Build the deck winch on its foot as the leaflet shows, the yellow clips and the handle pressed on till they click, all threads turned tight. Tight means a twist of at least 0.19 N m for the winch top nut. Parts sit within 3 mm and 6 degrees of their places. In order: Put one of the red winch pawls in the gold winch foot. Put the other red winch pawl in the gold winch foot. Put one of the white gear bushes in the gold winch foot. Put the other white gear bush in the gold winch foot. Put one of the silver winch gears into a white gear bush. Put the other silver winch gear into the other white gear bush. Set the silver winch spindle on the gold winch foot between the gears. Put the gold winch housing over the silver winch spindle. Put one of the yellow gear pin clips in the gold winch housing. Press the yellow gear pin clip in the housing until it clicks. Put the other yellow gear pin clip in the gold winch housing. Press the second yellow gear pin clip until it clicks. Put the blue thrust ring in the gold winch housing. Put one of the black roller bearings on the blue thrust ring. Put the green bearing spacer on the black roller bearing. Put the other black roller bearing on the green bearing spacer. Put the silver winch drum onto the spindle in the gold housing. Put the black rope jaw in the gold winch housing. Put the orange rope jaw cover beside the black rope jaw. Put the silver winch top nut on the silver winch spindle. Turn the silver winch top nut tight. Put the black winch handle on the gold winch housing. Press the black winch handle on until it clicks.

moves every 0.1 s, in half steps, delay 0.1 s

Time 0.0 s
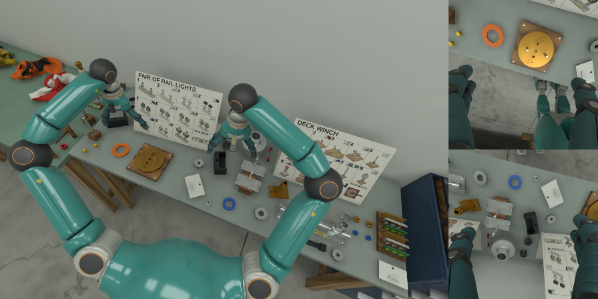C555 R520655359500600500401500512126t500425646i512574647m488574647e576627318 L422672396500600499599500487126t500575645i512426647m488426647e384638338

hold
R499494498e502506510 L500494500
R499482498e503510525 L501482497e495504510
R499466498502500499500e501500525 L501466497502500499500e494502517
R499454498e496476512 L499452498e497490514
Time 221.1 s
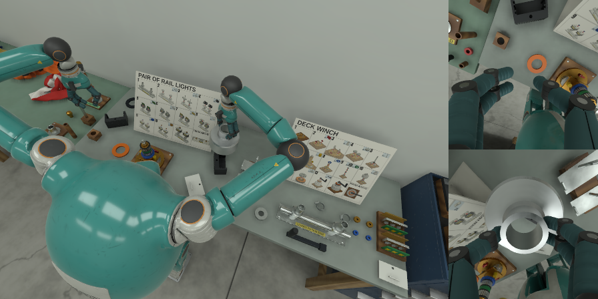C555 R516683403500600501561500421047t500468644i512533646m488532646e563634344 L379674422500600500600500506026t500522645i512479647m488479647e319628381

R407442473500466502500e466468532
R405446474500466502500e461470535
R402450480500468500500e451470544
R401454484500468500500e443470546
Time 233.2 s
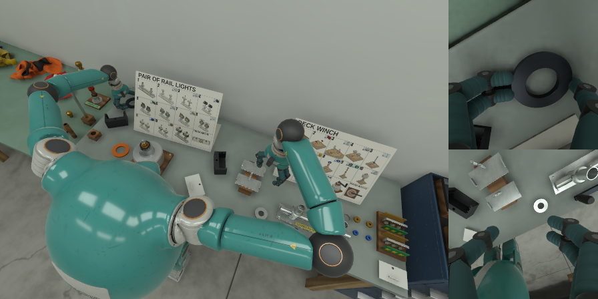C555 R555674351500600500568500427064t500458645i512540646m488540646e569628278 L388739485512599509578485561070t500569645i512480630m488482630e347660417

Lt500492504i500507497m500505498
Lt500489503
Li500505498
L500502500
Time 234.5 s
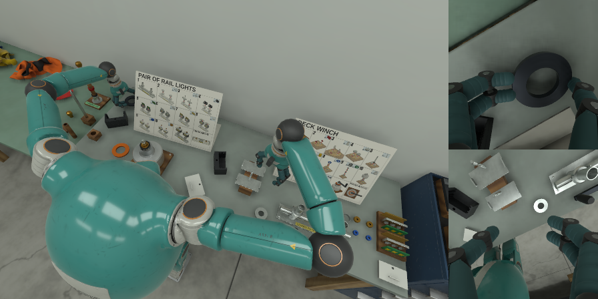C555 R555674351500600500568500427064t500458645i512540646m488540646e569628277 L387735485512599509578485561069t500569646i512482630m488484630e346658417

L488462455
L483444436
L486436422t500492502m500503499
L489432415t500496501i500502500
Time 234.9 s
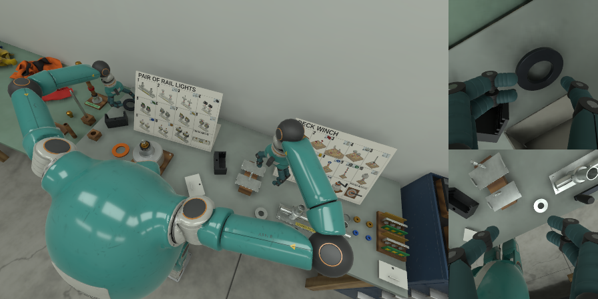C555 R555674351500600500568500427064t500458645i512540646m488540646e569628277 L385726475512599510578485561057t500560649i512486628m488486629e338652412

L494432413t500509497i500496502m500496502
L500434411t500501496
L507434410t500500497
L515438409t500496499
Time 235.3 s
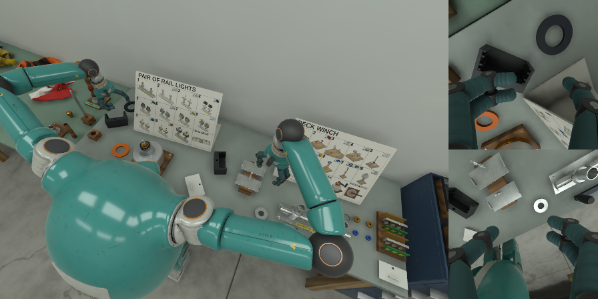C555 R555674351500600500568500427064t500458645i512540646m488540646e569628277 L384712456512599510578485561062t500562646i512483630m488484630e327641400

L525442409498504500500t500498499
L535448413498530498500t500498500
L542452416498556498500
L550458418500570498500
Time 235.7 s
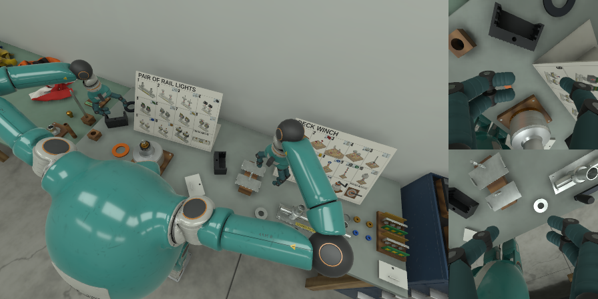C555 R555674351500600500568500427064t500458645i512540646m488540646e569628277 L390700437514599508586484549059t500559645i512483630m488483631e322634391

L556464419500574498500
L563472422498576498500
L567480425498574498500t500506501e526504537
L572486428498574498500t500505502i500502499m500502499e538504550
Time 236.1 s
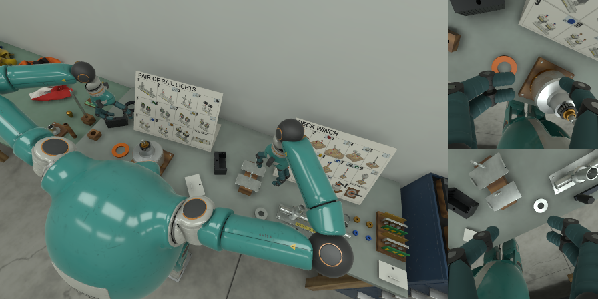C555 R555674350500600500568500427064t500458645i512540646m488540646e569628278 L403693419517599500599483497059t500558646i512482630m488483631e323633392

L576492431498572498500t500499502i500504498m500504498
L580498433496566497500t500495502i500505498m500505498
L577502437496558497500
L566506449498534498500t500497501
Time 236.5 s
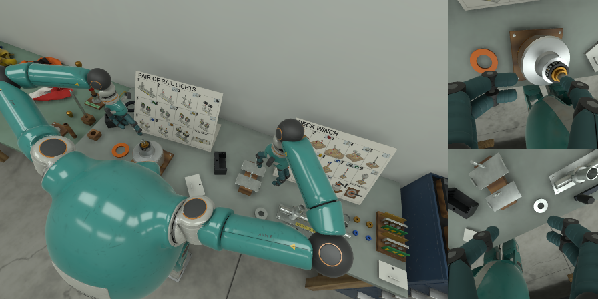C555 R555674351500600500568500427064t500458645i512540646m488540646e569628278 L419691404516598490584481449056t500559648i512486629m488486629e334635405

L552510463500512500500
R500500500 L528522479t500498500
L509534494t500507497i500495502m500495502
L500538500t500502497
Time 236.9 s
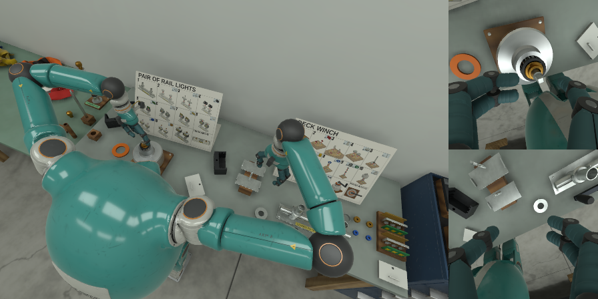C555 R556674351500600500568500427064t500458645i512540646m488540646e569628278 L428695398515598488578481441053t500557649i512487628m488487629e346639415

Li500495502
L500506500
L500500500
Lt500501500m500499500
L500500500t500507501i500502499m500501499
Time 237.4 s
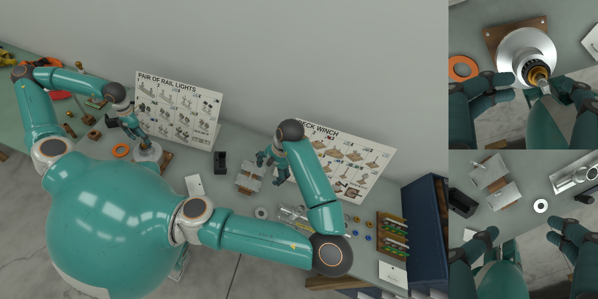C555 R556674351500600500568500427064t500458645i512540646m488540646e569628278 L428699398515598488578481441060t500559646i512482630m488483630e346641416

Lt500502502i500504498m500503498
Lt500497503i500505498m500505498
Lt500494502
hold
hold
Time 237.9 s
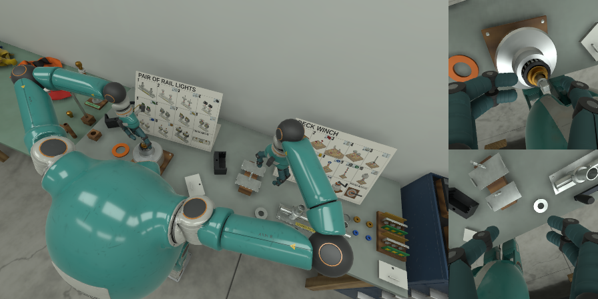C555 R555674351500600500568500427064t500458645i512540646m488540646e569628278 L428699398515598488579481441057t500560648i512486629m488486629e346641416

Lt500498500
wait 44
Lt500513497
hold
Lt500512498
Lt500508498
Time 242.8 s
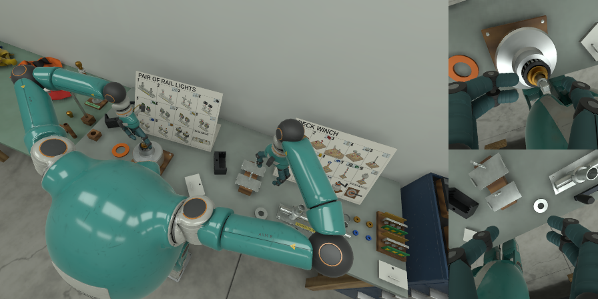C555 R555674351500600500568500427064t500458645i512540646m488540646e569628278 L428699398515598488579481441061t500565647i512487628m488487628e346641416

Lt500507498
Lt500507498
Lt500506498
Lt500504499
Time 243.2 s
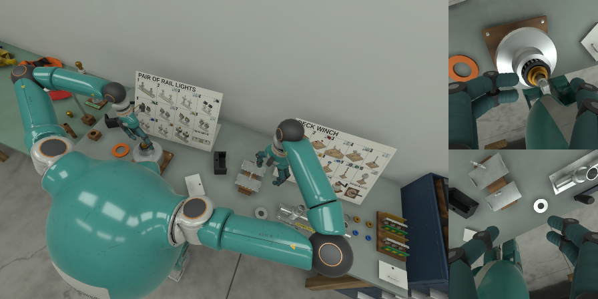C555 R555674351500600500568500427064t500458645i512540646m488540646e569628278 L428699398515598488579481441071t500575645i512487628m488487628e346641416

hold
hold
L485500524500494500500
L470500549500486500500
L459500570500478500500
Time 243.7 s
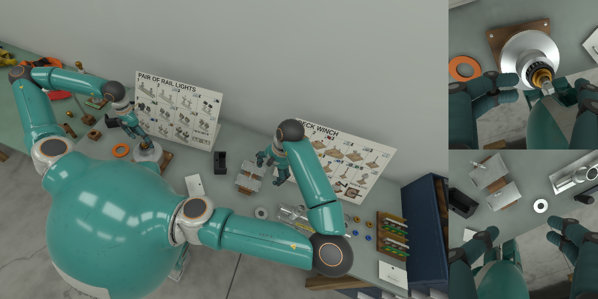C555 R556674351500600500568500427064t500458645i512540646m488540646e569628278 L426699401515598489580481444075t500579644i512487628m488487628e345641415

L449500580500472500500
L436504580502468502500
L425510574502466502500
L419516566502466500500
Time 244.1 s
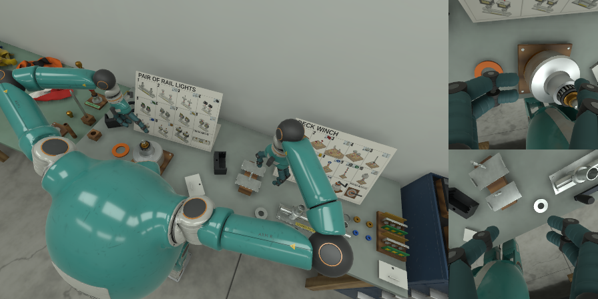C555 R555674351500600500568500427064t500458645i512540646m488540646e569628278 L414699417517598492590482462075t500579644i512487628m488487628e334640406

L414518559502466500500
L412518557502468502500
L412518557500468502500
L412518557500466502500
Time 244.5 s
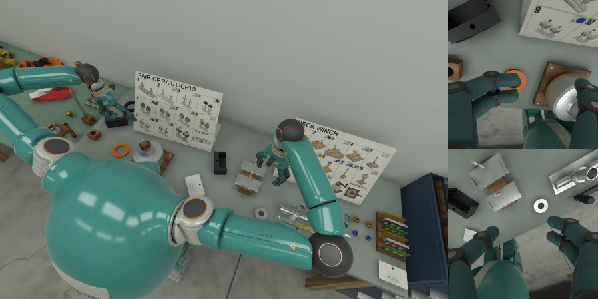C555 R555674351500600500568500427064t500458645i512540646m488540646e569628277 L396703430517598497597482485075t500579644i512487628m488487628e324636394

L414520559502466502500
L431528566502468502500
L452538574502468502500
L485550579500466502500
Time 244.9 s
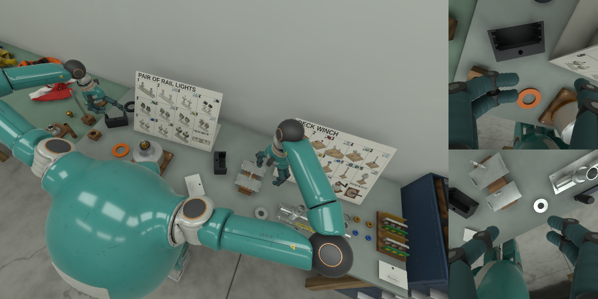C555 R555674350500600500568500427064t500458645i512540646m488540646e569628278 L379708444517599501598483509075t500579644i512487628m488487628e321635389

L511558583500466500500e535538561
L525560584502468502500
L527558584502470502500
L525560582500480500500
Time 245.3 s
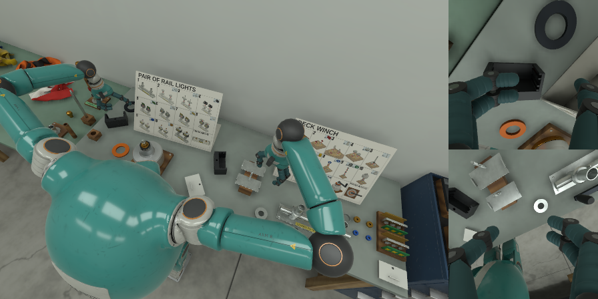C555 R555674351500600500568500427064t500458645i512540646m488540646e569628277 L381720462515599505593484533075t500579644i512487628m488487628e327643400

L522556577502490500500
L519546564
L516534548
L509516526
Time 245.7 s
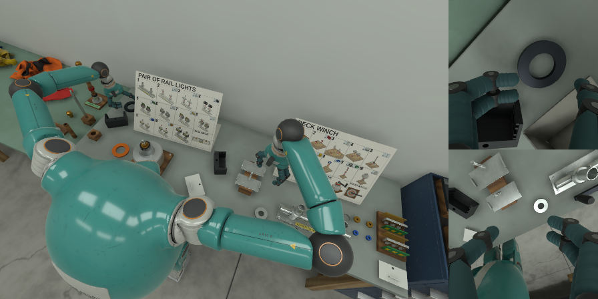C555 R555674351500600500568500427064t500458645i512540646m488540646e569628278 L385731477515599506591484540075t500579644i512487628m488487628e338654412

hold
hold
hold
L494512497
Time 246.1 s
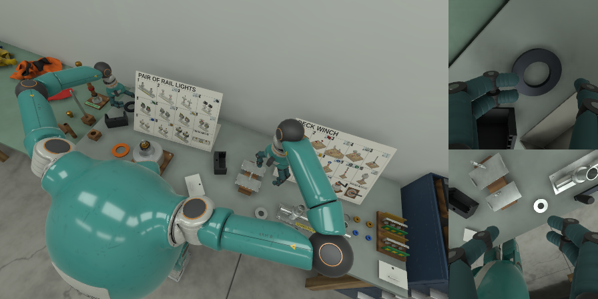C555 R555674351500600500568500427064t500458645i512540646m488540646e569628277 L386732479515599506591484539075t500579644i512487628m488487628e341656414

L489522496
L489528496
L494530497
L498528498
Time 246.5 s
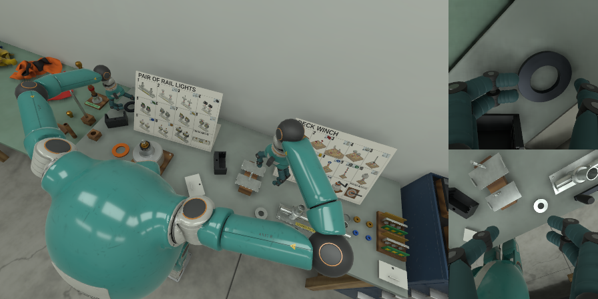C555 R555674351500600500568500427064t500458645i512540646m488540646e569628278 L384737478515599506591484539075t500579644i512487628m488487628e340657413

L500520500
L500512500
hold
hold
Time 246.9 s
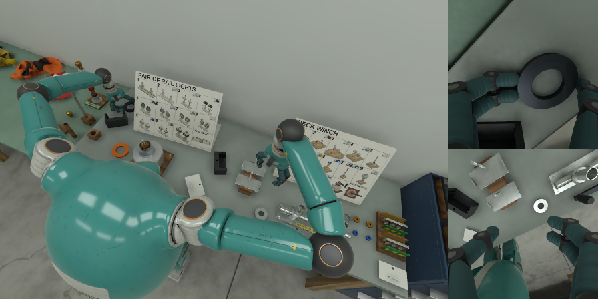C555 R555674350500600500568500427064t500458645i512540646m488540646e569628277 L384740478514599507591484539075t500579643i512487628m488488628e341659413

hold
L500502500t500488502i500495502m500494502
L500500500t500484502
Lt500488502i500498502m500498502
Lt500497503i500502500m500503500
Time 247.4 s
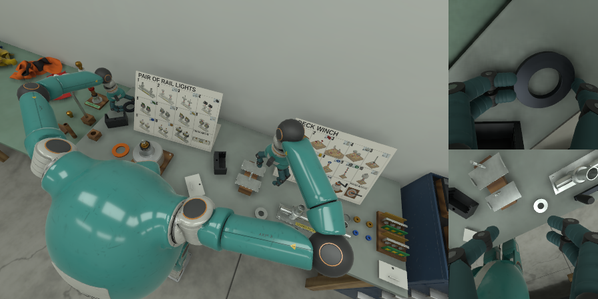C555 R556674351500600500568500427064t500458645i512540646m488540646e569628278 L384740478515599507591484539071t500571644i512484629m488483629e341659414

L498504498t500495505i500506499m500507499
Lt500492505i500507498m500508498
hold
Lt500490503m500506497
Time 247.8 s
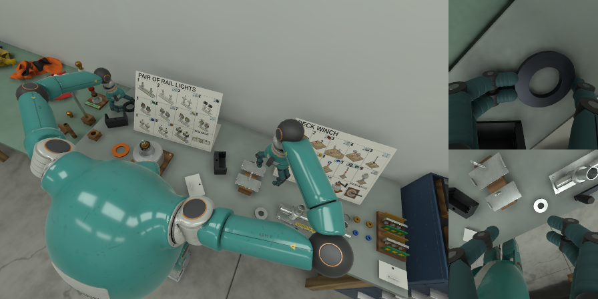C555 R555674351500600500568500427064t500458645i512540646m488540646e569628278 L384739478515599507590483539070t500574646i512486630m488486630e340659413

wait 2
L502498498
L502490498
L502480500
L500474502
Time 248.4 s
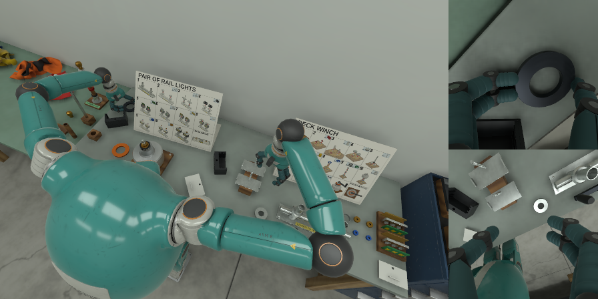C555 R555674351500600500568500427064t500458645i512540646m488540646e569628278 L384738478515599506591484539070t500573646i512486630m488486630e340658413

hold
L500494500
hold
hold
L491480484
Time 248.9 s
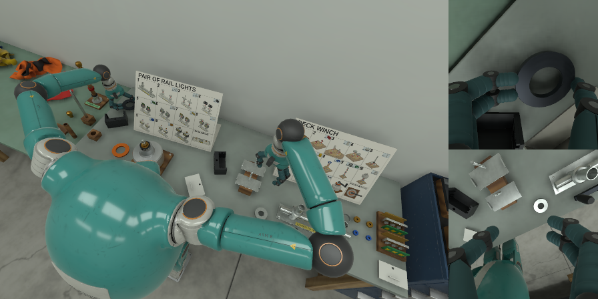C555 R555674351500600500568500427064t500458645i512540646m488540646e569628277 L384735478514599506591484539070t500573646i512486630m488486630e340657413

L480458468
L474440452
L475432438
L483426430
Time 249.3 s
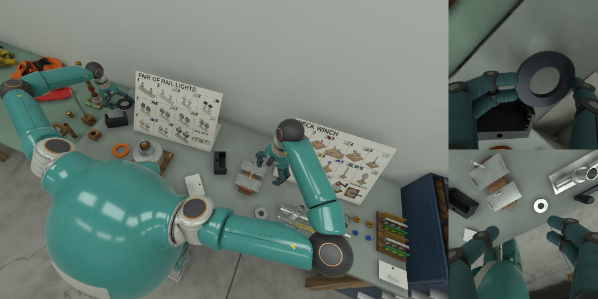C555 R555674351500600500568500427064t500458645i512540646m488540646e569628277 L380726471514599507591484539070t500573646i512486630m488486630e334651408

L494428424498504500500
L507434418498520500500
L520440416498536498500
L532448416500546498500
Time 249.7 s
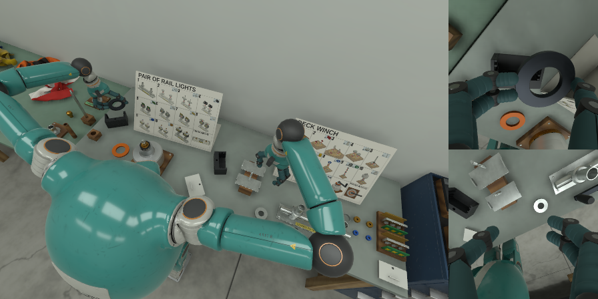C555 R555674351500600500568500427064t500458645i512540646m488540646e569628278 L380711454515599505594484530070t500573646i512486630m488486630e325640397

L542454416500552498500
L552460416498554498500
L558466417498554498500
L562468420498554498500
